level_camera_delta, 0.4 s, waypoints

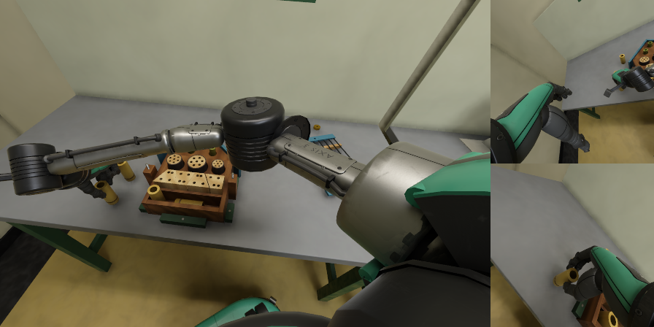R -342 428 290, -2 100 1, -24 -2 97, 23, tips 15 29 124, 24 67 125, 6 66 125, -10 43 56, -22 42 51. L -464 108 90, 0 100 0, 31 0 -95, 96, tips 15 12 123, 21 -106 124, 4 -106 125, -13 -107 122, -28 -104 102. Base. Head -28 43. Camera 504, 3 74 67, 100 -4 0

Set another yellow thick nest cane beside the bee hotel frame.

R498508500500500500486t501508498i499495499m500498499r500500500l500500500 L500500500 B500501500
